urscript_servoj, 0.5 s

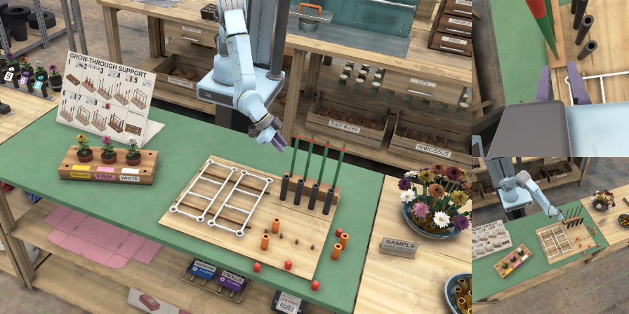R joints -21 45 14 98 60 39 -131, 527 410 181, -1 73 -68, 100 1 -1, 24. Torso joints 571. Base. Camera 1697 683 1064, -73 -28 -63, -40 92 5
servoj([-0.3587, 0.7911, 0.2396, 1.7079, 1.0465, 0.6746, -2.2877])
rq_move(171)
set_torso([0.571])
set_base([0.000, 0.000, 0.0000])

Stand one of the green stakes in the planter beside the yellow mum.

servoj([-0.4031, 0.8617, 0.2529, 1.6568, 1.1068, 0.6094, -2.3046])
